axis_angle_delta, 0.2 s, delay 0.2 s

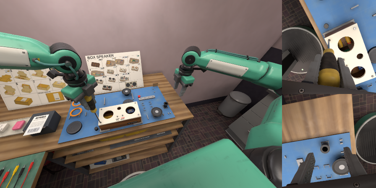R 475 -377 180, 0 1 -100, -100 8 0, 55. L 468 96 241, 0 1 -100, 76 -65 0, 29. Base. Camera 132 -28 575, 68 -23 -70, -32 -95 0

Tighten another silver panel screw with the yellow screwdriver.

right position: 0.0 0.0 0.0
left position: 0.0 0.1 -0.7; rotation: -0.01 0.00 -1.00 39.9; gripper: 0.0
base: 0.0 0.0 0.0
